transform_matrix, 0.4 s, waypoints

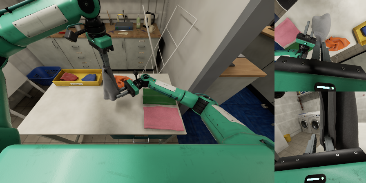R 459 120 1071, -55 84 0, 84 55 -1, 22. L 503 146 1261, 0 0 -100, 71 70 0, 4. Base. Head 0 52. Camera 132 1 1517, 62 0 -79, 0 -100 0
right matrix: 0.003 0.836 -0.549 0.459 0.007 0.549 0.836 0.120 1.000 -0.006 -0.004 1.071; gripper: 0.022
left matrix: -0.703 0.712 -0.003 0.503 0.712 0.703 0.000 0.146 0.002 -0.002 -1.000 1.261; gripper: 0.004
base: 0.000 0.000 0.000
head: -0.001 0.901

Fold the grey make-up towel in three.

right matrix: 0.002 0.836 -0.549 0.459 0.007 0.549 0.836 0.120 1.000 -0.006 -0.005 1.068
left matrix: -0.701 0.713 -0.003 0.503 0.713 0.701 0.000 0.146 0.002 -0.002 -1.000 1.261; gripper: 0.000
head: 0.000 0.901
